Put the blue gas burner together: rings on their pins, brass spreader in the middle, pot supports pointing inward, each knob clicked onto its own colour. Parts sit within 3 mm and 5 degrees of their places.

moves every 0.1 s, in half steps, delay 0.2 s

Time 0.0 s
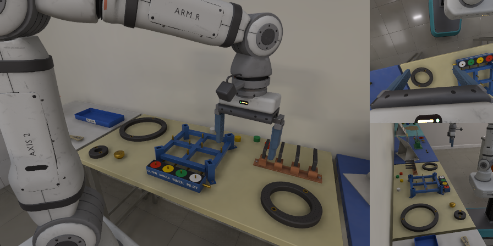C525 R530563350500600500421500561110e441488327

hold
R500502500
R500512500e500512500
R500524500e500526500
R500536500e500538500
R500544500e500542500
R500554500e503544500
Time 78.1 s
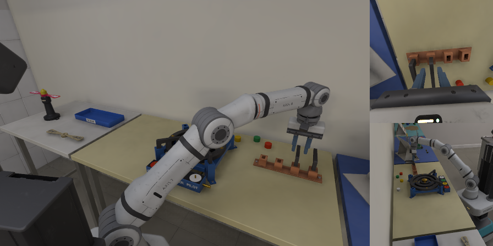C525 R605613419504600508413500549030e516564381

hold
R500506500
R500514500
R499526501
R499536501
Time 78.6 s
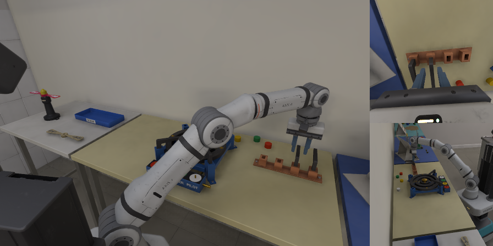C525 R605614419504600508413500549030e516564381

R499538501
R500536500500500500470
R500526500
R500516500
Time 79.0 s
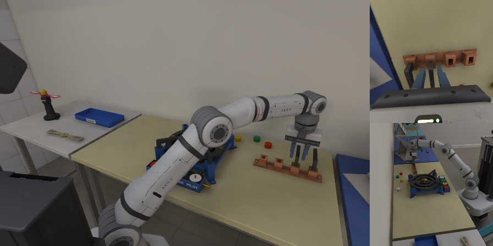C525 R604622419504600508413500549030e515564381

R500506500
hold
hold
hold
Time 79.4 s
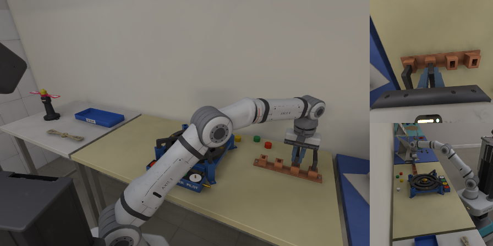C525 R604624419504600508413500549012e515564381

R500484500
R499464501
R494428503500496500500
R487406509500486500500
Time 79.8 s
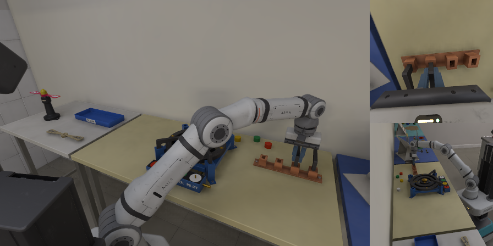C525 R605621419504600508413500549012e515564381

R466420528501464499500
R451450541501444499500
R442472549503432500500
R439486549501430501500
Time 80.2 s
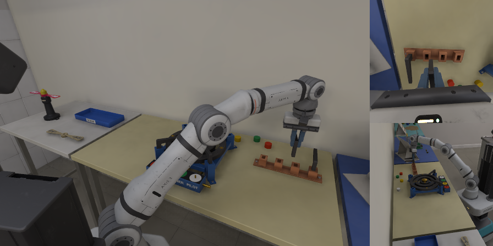C525 R598606425503600509404500526012e512561383

R439492549501432501500
R439492549503432500500
R439490549503430500500
R441492548501430501500
